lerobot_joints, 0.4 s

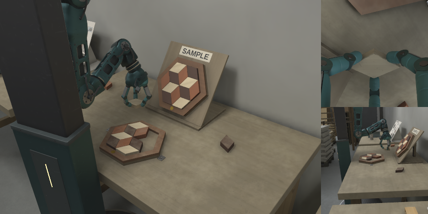R joints 6 -13 129 -33 -105 -109, 301 -60 75, 4 14 -99, -5 99 13, 47, tips 0 -32 152, 27 15 152, -28 16 153. Torso joints 787. Base. Camera -704 -698 747, 76 40 -51, 44 -90 -4
{"j1.pos": 5.9, "j2.pos": -12.8, "j3.pos": 128.7, "j4.pos": -32.9, "j5.pos": -105.3, "j6.pos": -109.5, "grip.pos": 32, "thumb_x.pos": 0.0, "thumb_y.pos": -32.0, "thumb_z.pos": 152.3, "index_x.pos": 26.7, "index_y.pos": 15.4, "index_z.pos": 152.1, "middle_x.pos": -28.3, "middle_y.pos": 16.3, "middle_z.pos": 152.5, "t1.pos": 786.6, "forward.pos": 0.0, "left.pos": 0.0, "turn_left.pos": 0.0}

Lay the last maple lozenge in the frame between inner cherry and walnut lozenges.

{"j1.pos": 33.8, "j2.pos": -19.9, "j3.pos": 134.5, "j4.pos": -26.3, "j5.pos": -98.6, "j6.pos": -123.2, "grip.pos": 22, "thumb_x.pos": 0.0, "thumb_y.pos": -23.8, "thumb_z.pos": 150.0, "index_x.pos": 16.7, "index_y.pos": 10.9, "index_z.pos": 148.1, "middle_x.pos": -16.3, "middle_y.pos": 8.3, "middle_z.pos": 147.5, "t1.pos": 786.6, "forward.pos": 0.0, "left.pos": 0.0, "turn_left.pos": 0.0}
